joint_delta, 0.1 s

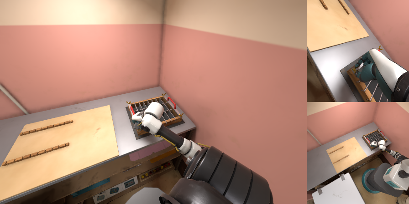R joints -2 36 130 30 -82 17, 417 -307 77, 0 1 -100, 99 10 1, 1, tips 8 35 123, 17 57 125, 6 45 63, -10 43 56, -22 41 51. Torso joints 358. Base. Head -45 38. Camera 66 -64 630, 53 -56 -63, -71 -70 2

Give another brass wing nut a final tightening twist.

R486599485644577409499t509516495i502484494m500500500r500500500l501499501 B500500500
